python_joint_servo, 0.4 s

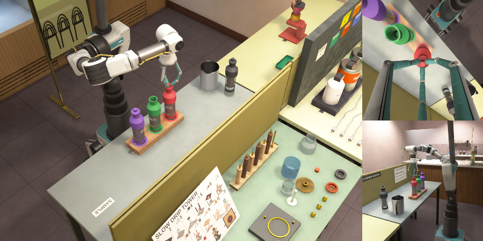R joints 125 21 -97 100 -63 89 152, 427 39 264, 0 0 -100, -25 97 0, 14, tips 0 -13 197, 11 7 198, -11 6 198. Torso joints 264. Base. Camera 1442 -987 1546, -46 50 -73, 75 67 -1
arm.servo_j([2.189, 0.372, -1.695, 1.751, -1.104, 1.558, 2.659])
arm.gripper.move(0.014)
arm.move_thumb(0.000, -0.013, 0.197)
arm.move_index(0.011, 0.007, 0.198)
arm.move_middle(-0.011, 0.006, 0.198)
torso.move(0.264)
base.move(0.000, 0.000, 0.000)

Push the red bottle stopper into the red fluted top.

arm.servo_j([2.218, 0.395, -1.677, 1.720, -1.076, 1.606, 2.620])
arm.gripper.move(0.019)
arm.move_thumb(0.000, -0.016, 0.198)
arm.move_index(0.013, 0.008, 0.198)
arm.move_middle(-0.015, 0.008, 0.198)
